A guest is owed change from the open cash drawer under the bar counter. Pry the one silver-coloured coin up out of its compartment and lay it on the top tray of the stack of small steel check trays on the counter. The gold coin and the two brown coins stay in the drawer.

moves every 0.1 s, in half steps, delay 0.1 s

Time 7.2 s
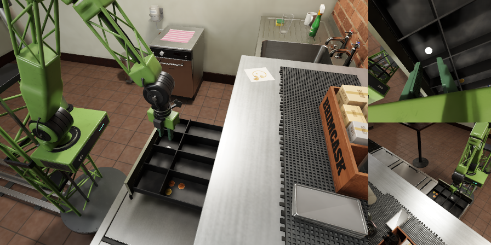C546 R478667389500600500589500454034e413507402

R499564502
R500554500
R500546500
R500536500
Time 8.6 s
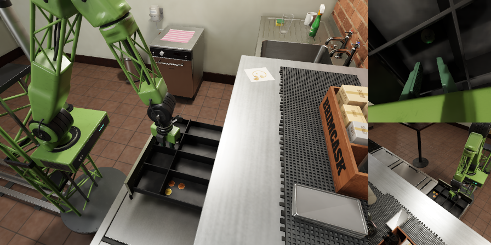C546 R478686390500600500589500455034e432517399

R532490538500488500500
R533502540500488500500
R525506533500488500500
R518510519500490500500
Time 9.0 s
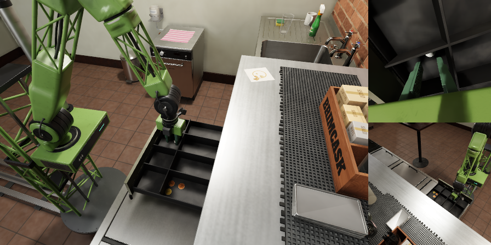C546 R484683397500600500593500463034e432516404

R509514510501490498500
R503514503
R500510500500498500500
R500506500
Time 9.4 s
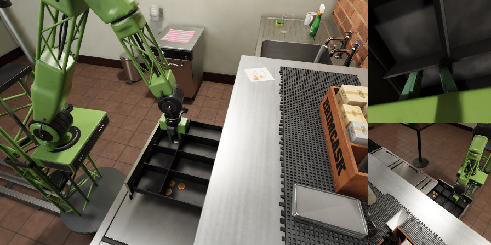C546 R486686400501600500595499469034e436518405

R500506500
hold
hold
R500506500500500500490
R500506500500500500485
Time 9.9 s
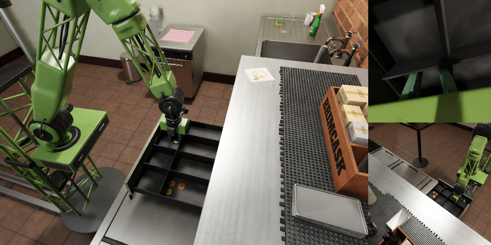C546 R486686400500600500595500469033e436519405

hold
hold
hold
R500502500500500500492
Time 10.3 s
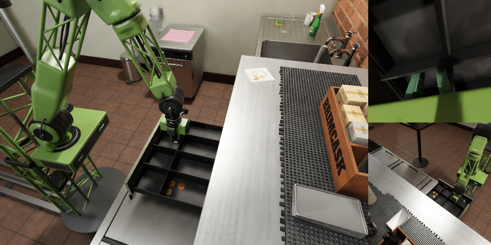C546 R486687400500600500595500469023e437519405

hold
hold
R500482500
R500460500499500497500
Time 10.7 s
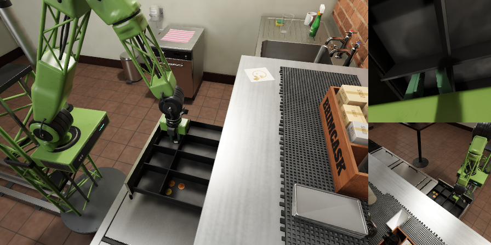C546 R486687400500600500595500469023e437519405

R503432499498494490500
R511414496498488484500
R522402484497484477500
R538398473493482471500
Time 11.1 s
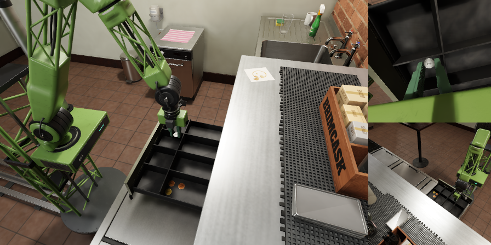C546 R487673400507600499596493474023e423511407

R553404462491480470500
R564414452489480469500
R574426440487480470500
R577432437483482469500
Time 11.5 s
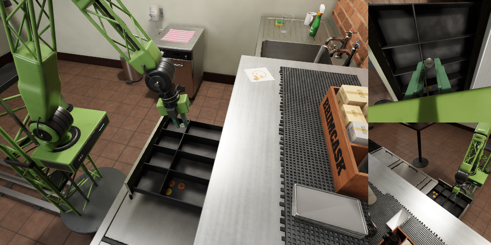C546 R498653391528596496595471489023e406504406

R583440433480482470500
R585448430480482472500
R586456426478484475500
R587462424479484478500
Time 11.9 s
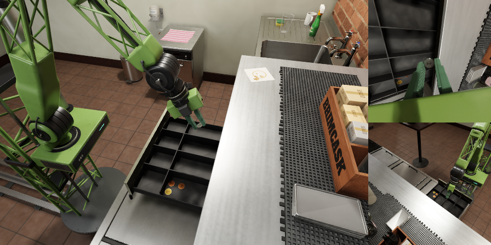C546 R515639377549586489587451507023e404503402

R587468424479484484500
R588474422480486491500
R585480424482486497500
R583486423482486501500
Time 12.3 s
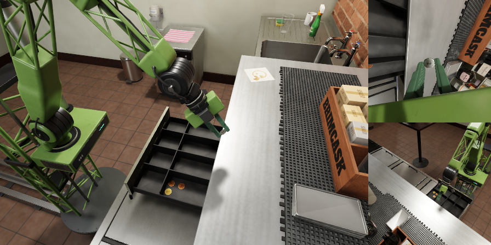C546 R534631361560578483579445525023e412507396

R583492425483486508500
R582496426487484516500
R580502426490484522500
R577506427495484526500
